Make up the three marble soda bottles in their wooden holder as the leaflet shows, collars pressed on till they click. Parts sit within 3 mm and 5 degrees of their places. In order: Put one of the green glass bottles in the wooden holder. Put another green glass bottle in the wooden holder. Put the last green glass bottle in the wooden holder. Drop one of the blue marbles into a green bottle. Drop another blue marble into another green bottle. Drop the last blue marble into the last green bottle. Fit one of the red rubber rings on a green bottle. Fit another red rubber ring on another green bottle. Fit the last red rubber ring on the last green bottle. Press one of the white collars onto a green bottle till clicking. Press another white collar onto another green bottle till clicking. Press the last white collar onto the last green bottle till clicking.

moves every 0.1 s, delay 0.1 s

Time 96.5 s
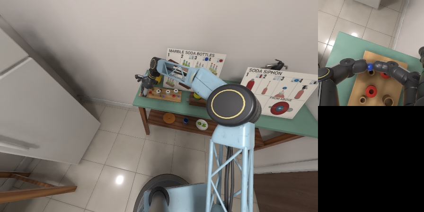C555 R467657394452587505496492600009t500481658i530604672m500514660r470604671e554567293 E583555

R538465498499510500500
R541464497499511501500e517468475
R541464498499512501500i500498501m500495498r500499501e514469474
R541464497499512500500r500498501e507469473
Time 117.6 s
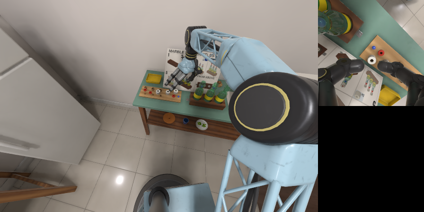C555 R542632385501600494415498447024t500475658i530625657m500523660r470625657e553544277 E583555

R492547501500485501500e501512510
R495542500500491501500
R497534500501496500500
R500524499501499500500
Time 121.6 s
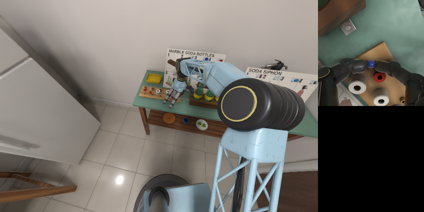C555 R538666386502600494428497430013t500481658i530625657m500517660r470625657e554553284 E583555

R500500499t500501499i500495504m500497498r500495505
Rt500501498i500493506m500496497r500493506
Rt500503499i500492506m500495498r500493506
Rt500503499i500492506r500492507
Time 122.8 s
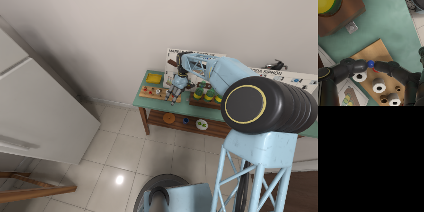C555 R538652385502600495426498433011t500481658i530602673m500515660r470609669e554547279 E583555

R511448498500518499500
R515449498500524499500r500498501
R519455497500531499500
R522462496500536499500
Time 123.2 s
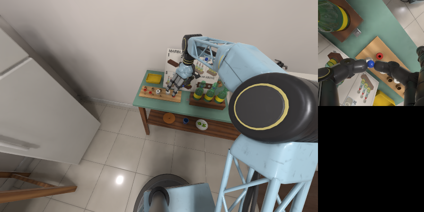C555 R544630384501600495409499458011t500481658i530600674m500515660r470607670e553540273 E583555

R522471495500538499500r500498501
R523477495501538499500
R523480495501538499500r500497501e496492492
R523481495500538499500e495493493
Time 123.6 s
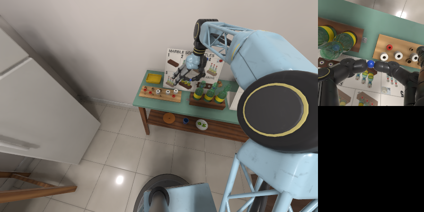C555 R554618382499600497401499515011t500481658i530600674m500515660r470605672e552536269 E583555

R522483495500538499500r500497501
R524486495501538499500r500497502
R523487494502538500500
R523488494502538501500
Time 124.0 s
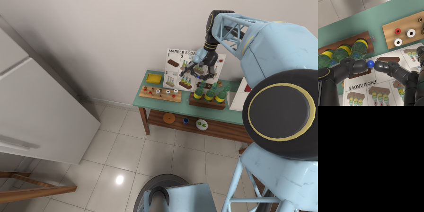C555 R564611380498600499426499567011t500481658i530600674m500515660r470601673e552533266 E583555

R523490494503537502500
R523491493503537502500
R522492492503538503500
R522495492504538504500
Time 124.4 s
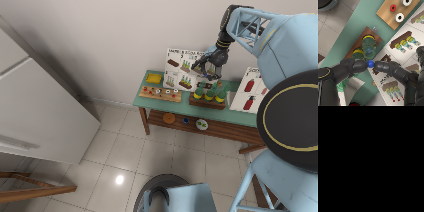C555 R572607378496600504467495594011t500481658i530600674m500515660r470600674e553530262 E583555

R522497492505537504500
R522499491505537505500
R522501492506538506500
R522503491507537506500e494487482
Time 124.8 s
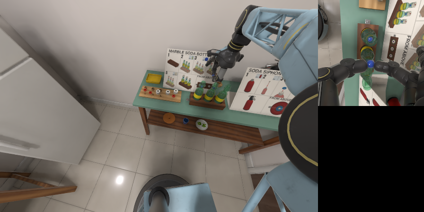C555 R583606374494599515532488594011t500481658i530600674m500515660r470600674e553524253 E583555

R521504490507537506500
R521505490508537506500
R521507490508537506500
R520507489509536506500
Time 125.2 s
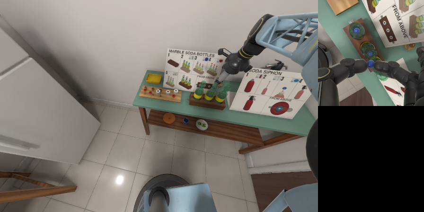C555 R591608371496596527574484566011t500481658i530600674m500515660r470600674e551520247 E583555

R520507490509536506500
R520507490509537506500
R519507492508535505500
R517507492507532505500
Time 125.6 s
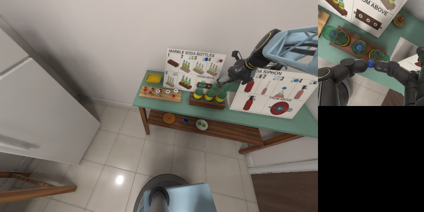C555 R601611367505592540598488514011t500481658i530600674m500515660r470600674e548516240 E583555

R514506493506527504500
R511504495505521503500
R507505497503513501500
R504506498501507500500
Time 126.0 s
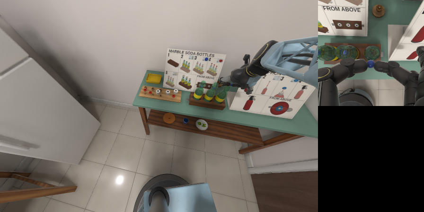C555 R608614365517588544595497470011t500481658i530600674m500515660r470600674e543514239 E583555

R501504499501503500500
hold
hold
hold
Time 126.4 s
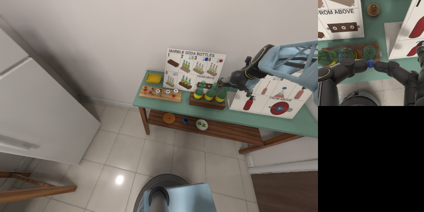C555 R608615364518588544594497466011t500481658i530600674m500515660r470600674e543514239 E583555

R501500505
R503501509e497506512
R504502512499501500500e498507514
R502502512e501506512
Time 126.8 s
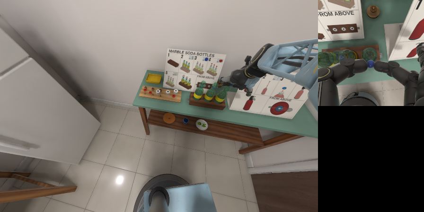C555 R609615367518588544594497466011t500481658i530600674m500515660r470600674e542516243 E583555

R503502509e502504508
R501503505501500500500e501503505
R500504502
R500504500t500502499
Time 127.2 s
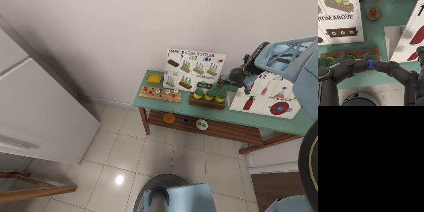C555 R610617370519588544594497466011t500481658i530600674m500515660r470600674e543518245 E583555

R500503500t500501500m500499500
Rt500499500m500501500
hold
Rt500498500m500501499
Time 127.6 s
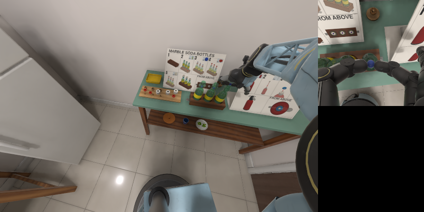C555 R610618370519588544594497466012t500481658i530600674m500517660r470600674e543518246 E583555

Rt500498500
Rt500496500m500503499
Rt500493500i500508495m500506500r500508495
Rt500493501i500516490r500516490
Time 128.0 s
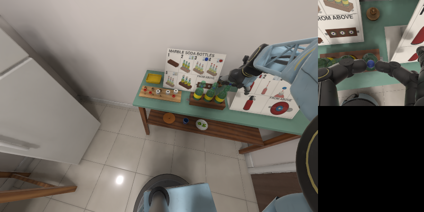C555 R610618370519588544594497466015t500479657i530600674m500518659r470600674e543518246 E583555

Rt500497501i500516489m500503501r500516489
Ri500515489r500515489
Rt500501500i500510492r500510492
hold
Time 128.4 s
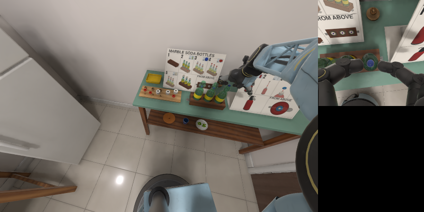C555 R610618370519588544594497466025t500474658i530620661m500523660r470619661e543518246 E583555

Ri500503497r500503497
Rr500502498
hold
Ri500501499
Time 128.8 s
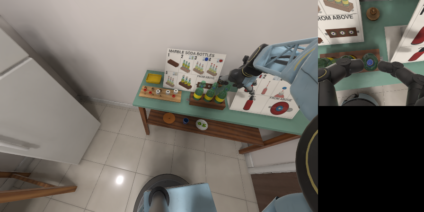C555 R610618370519588544594497466025t500475658i530624658m500523660r470623658e543518246 E583555

hold
hold
hold
hold
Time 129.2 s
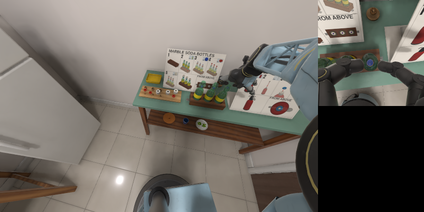C555 R610618370519588544594497466025t500475658i530624657m500523660r470624657e543518246 E583555

hold
hold
hold
hold
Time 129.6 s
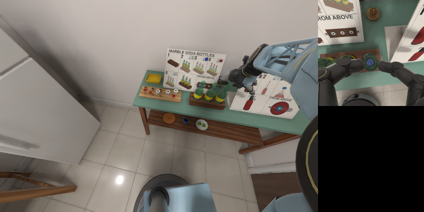C555 R610618370519588544594497466025t500475658i530624657m500523660r470624657e543518246 E583555

hold
hold
hold
hold
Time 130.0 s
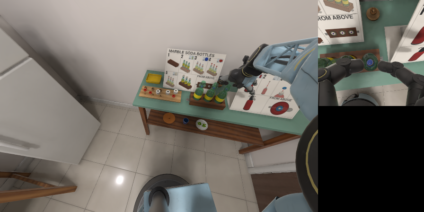C555 R610618370519588544594497466025t500475658i530624657m500523660r470624657e543518246 E583555

hold
hold
hold
hold
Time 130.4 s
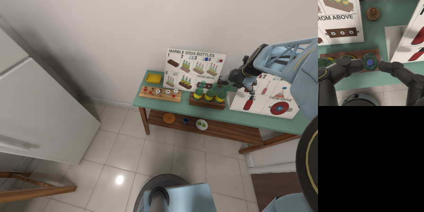C555 R610618370519588544594497466025t500475658i530624657m500523660r470624657e543518246 E583555

hold
hold
hold
hold
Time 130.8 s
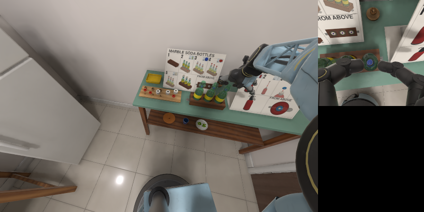C555 R610618370519588544594497466025t500475658i530624657m500523660r470624657e543518246 E583555

hold
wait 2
R497494501500499500500t500498500m500503500
R492488502500497500500t500494500m500506500
R483485505499495500500t500495500m500505500
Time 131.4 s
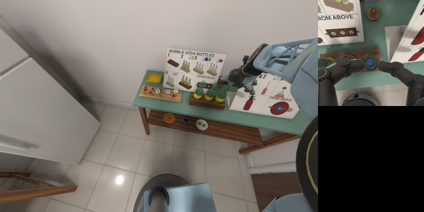C555 R609616371518588544594497467027t500474658i530624657m500524660r470624657e543517245 E583555

R474485508499493500500
R466483512499490500500
R461480513499489500500t500499500
R457479514499488500500
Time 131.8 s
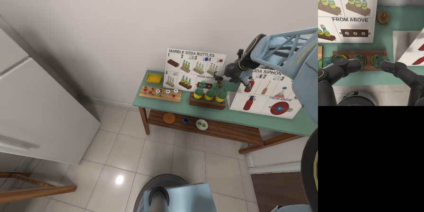C555 R597609375513588545598496478035t500470658i530624657m500528660r470624657e540516243 E583555

R454481514500487501500
R453486513500486501500
R452492513499486500500
R450501512499486500500
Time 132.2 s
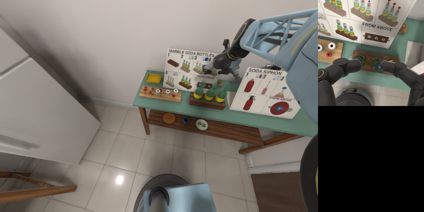C555 R576602381504589546600496498035t500469658i530624657m500528660r470624657e538516242 E583555

R451509510499486501500
R453516508499487501500e492504508
R455522507499488501500
R456527505500488501500
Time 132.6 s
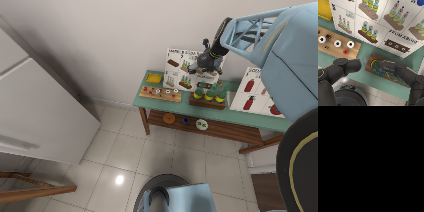C555 R555607385495590544598496518035t500469658i530624657m500528660r470624657e535518246 E583555

R460531504500489501500
R463536503500490500500
R467539503499491500500
R473543502499493501500
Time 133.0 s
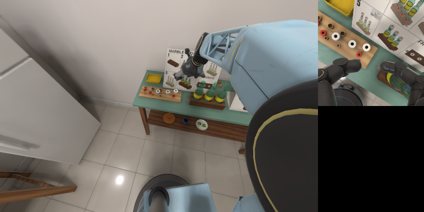C555 R540619387489590542595496532035t500469658i530624657m500528660r470624657e534520249 E583555

R478546503500494501500
R484548501500496500500
R490547500500497500500
R495542500
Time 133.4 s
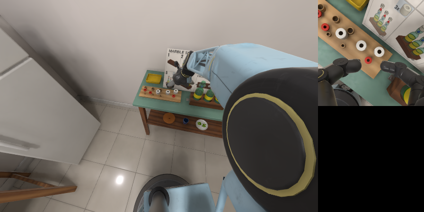C555 R529642389485591540591497541035t500469658i530624657m500528660r470624657e533527260 E583555

R499535500e501511514
R500524499e500507509
R499517498e501505506
R501508499e502502503
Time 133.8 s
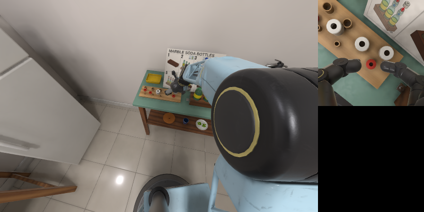C555 R528656388484590540591497542035t500469658i530624657m500528660r470624657e534530264 E583555

R500502500e501501501
hold
hold
R501499500501498499500
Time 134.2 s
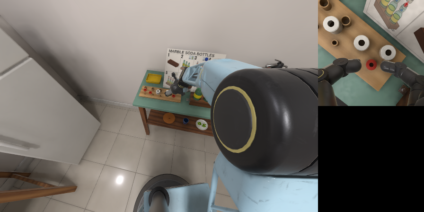C555 R528657388484590540591497542035t500469658i530624657m500528660r470624657e534531265 E583555

R502499500502497497500
R503499499502497497500
R502499499501497497500
hold
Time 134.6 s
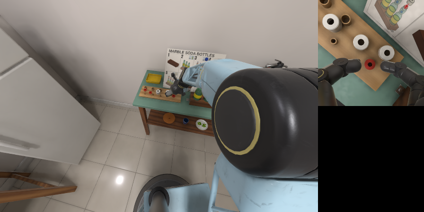C555 R529657389486590541588492546035t500469658i530624657m500528660r470624657e534530264 E583555

R500500500
hold
hold
R500506500
R500513500
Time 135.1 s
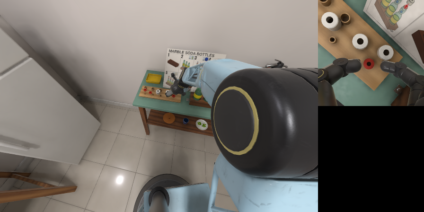C555 R529657389487590541588492546035t500469658i530624657m500528660r470624657e534530265 E583555

R500516500
R500514499
R501512499
R501510499
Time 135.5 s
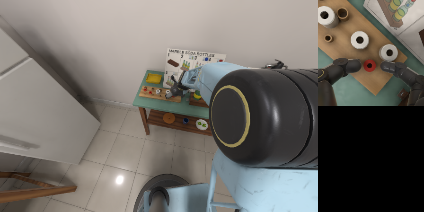C555 R529663389486590541588492546035t500469658i530624657m500528660r470624657e535532267 E583555

R501506499
R500502499
hold
Rt500501501m500498500
Rt500505501m500495500
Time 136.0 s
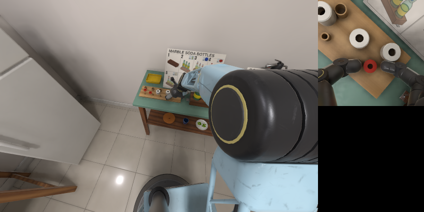C555 R529665389486590541588492546035t500470657i530624657m500528660r470624657e535533268 E583555

Rm500495500
Rm500495500
Rt500503501m500495500
Rm500495500
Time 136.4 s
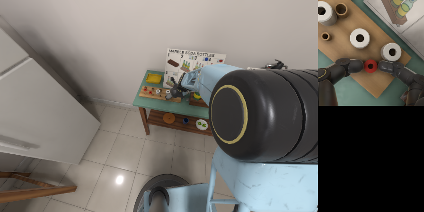C555 R529665388486590541588492546026t500474657i530624657m500523660r470624657e535533268 E583555

Rt500503500m500495500
Rt500499500i500499501m500498499r500499501
Ri500497503r500496503
Ri500496504r500496504
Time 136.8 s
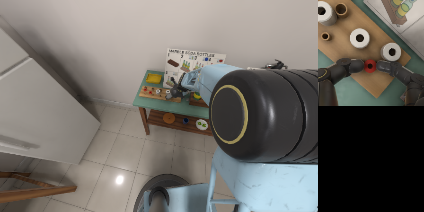C555 R529665389486590541588492546022t500474657i530624658m500520660r470623658e535533268 E583555

Rt500501500i500494505m500498499r500496504
Ri500494505r500495504
Rr500496503
R501500500i500497502r500497502
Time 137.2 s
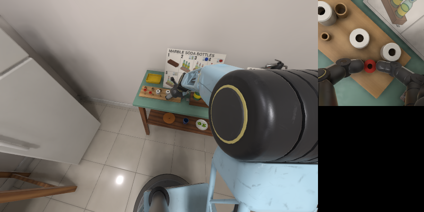C555 R529665389486590541588492546021t500475657i530617663m500519660r470617663e535533268 E583555

R501493500
R500484500r500499501
R500472500501500500500t500502500
R501462500
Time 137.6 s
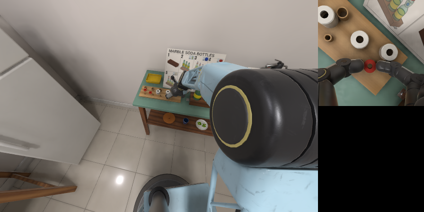C555 R529659389486590542588492546021t500475658i530615664m500519660r470616664e535531265 E583555

R502454499
R503449499
R509448497m500498500e497485479
R517449495499499500500
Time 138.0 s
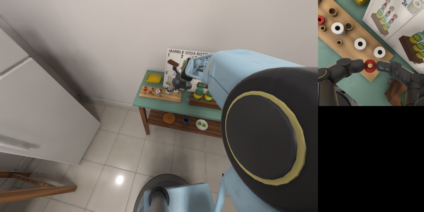C555 R532638388487590542588492546021t500475658i530615664m500519660r470616664e534524256 E583555

R524451494
R531455492500499500500
R534459491
R537463489500499500500
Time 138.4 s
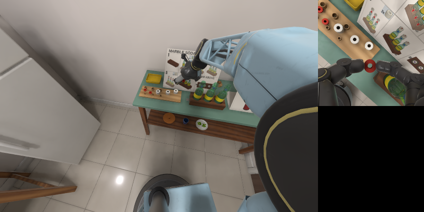C555 R544618384486590542588492547020t500475658i530615664m500519660r470616664e538518247 E583555

R542472486499499500500
R546481484499498500500
R547492483
R544500482500499500500
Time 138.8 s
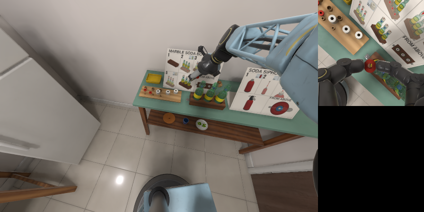C555 R563609378485590541587492549020t500475658i530615664m500519660r470616664e545516241 E583555

R536506484500499500500
R527508488e507500499
R516512493
R506513497
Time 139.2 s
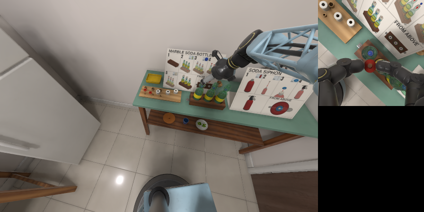C555 R575612373485590541586492550020t500475658i530615664m500519660r470616664e549515240 E583555

R503508499
hold
hold
R497502505
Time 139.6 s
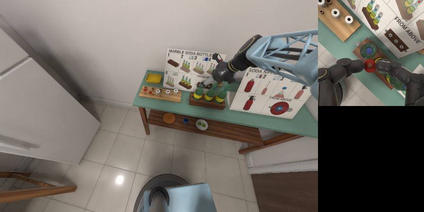C555 R576615372485590541586492550020t500475658i530615664m500519660r470616664e549516241 E583555

R494503510
R492503513
R493502513
R495503510
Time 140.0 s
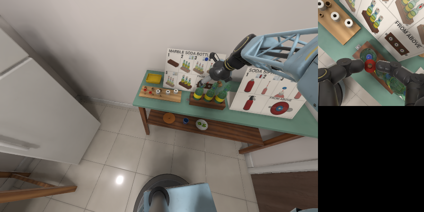C555 R573616377485590541586492550020t500475658i530615664m500519660r470616664e549517244 E583555

R496505508
R497505504
R499505501
R500505499
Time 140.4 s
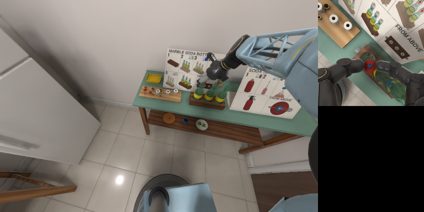C555 R572618380485590541586492550020t500475658i530615664m500519660r470616664e549519247 E583555

R500505499
R500503500t500501500m500499500
Rt500499500m500501500
hold
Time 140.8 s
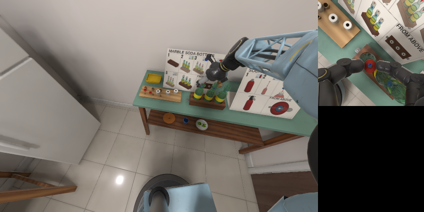C555 R572619379485590541586492550021t500475658i530615664m500519660r470616664e549519247 E583555

Rt500498500m500501500
Rm500502500
Rt500496500m500504500
Rt500492500i500503498m500508500r500503498
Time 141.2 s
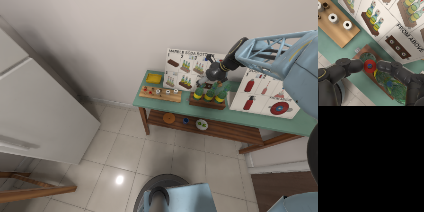C555 R572620379485590541586492550024t500473658i530615664m500521661r470616664e549519247 E583555

Rt500494500i500506495m500507500r500506495
Rt500497500i500507495r500506495
Rt500501500i500506495r500504496
Rt500501500
